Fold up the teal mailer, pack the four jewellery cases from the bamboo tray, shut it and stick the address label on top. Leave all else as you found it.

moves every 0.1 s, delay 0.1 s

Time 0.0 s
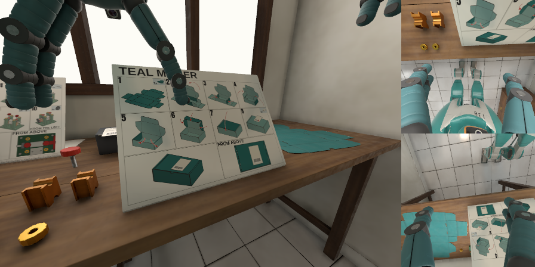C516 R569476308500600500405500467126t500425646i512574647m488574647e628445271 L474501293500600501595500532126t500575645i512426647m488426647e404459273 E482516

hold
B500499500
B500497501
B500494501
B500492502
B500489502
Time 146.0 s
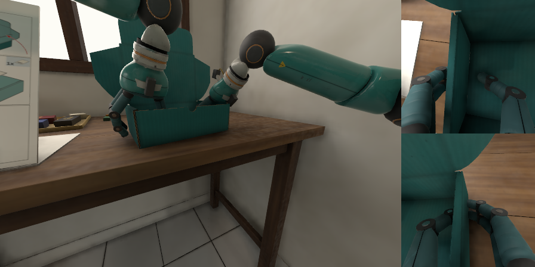C516 R505519371459570559583502555004t500483643i512504646m488504645e594504313 L460520332463590524581519556037t500526644i512472647m488472647e415451288 E482516

Ri500476485m500477487
hold
hold
R496498498502501501500t500519491i500480488m500482491 Lt500522504
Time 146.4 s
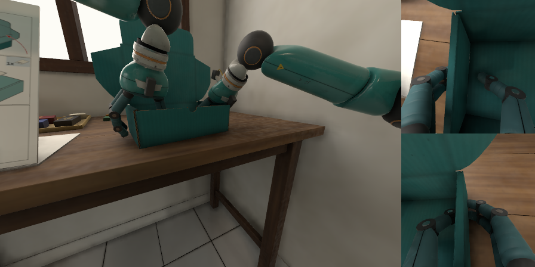C516 R505519371461569561584500554004t500483643i512504646m488504645e593505313 L460520332463590524581519556037t500526644i512472647m488472647e415451288 E482516

R498499499503502500500t500515493i500483490m500485493
R498500499503502500500t500512495i500484491m500487495
R498501499503502500500t500510496i500485492
R497502499504502501500t500510496i500487493m500489495
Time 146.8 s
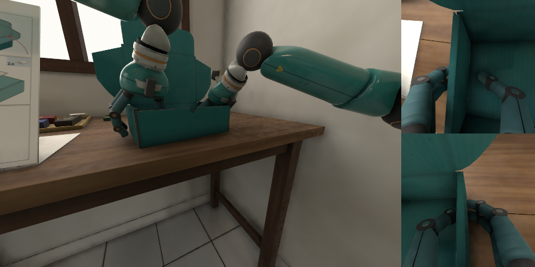C516 R506520371463568563586498552004t500482644i512503646m488504645e593505313 L460520332463590524581519556038t500527645i512472647m488472647e415452288 E482516

R497503499505501503500t500509496i500488493m500490495
R497506499505501503500i500489494m500492496
R496508499506501503500i500490494
R496510499506501503500t500509497i500490495m500493497
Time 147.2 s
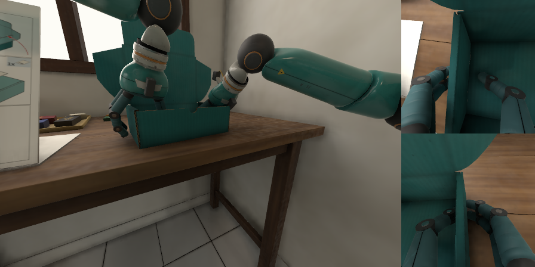C516 R506520372463566565586498551005t500481644i512502645m488503645e594506312 L460520332463590524581519556038t500527645i512472647m488472647e415452288 E482516

R497512499506502503500i500492496
R497512499507502503500
hold
Ri500492496 Lt500521503
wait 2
R496513499508504502500
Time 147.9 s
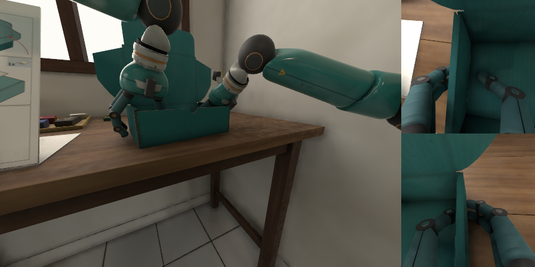C516 R506520372462566565585498552005t500482644i512503645m488503645e594506312 L460520332463590524581519556038t500527645i512472647m488472647e415452288 E482516

R496513499509505502500
R496515498509505502500t500510496i500491496m500491497
R496517498
R495519497508504503500
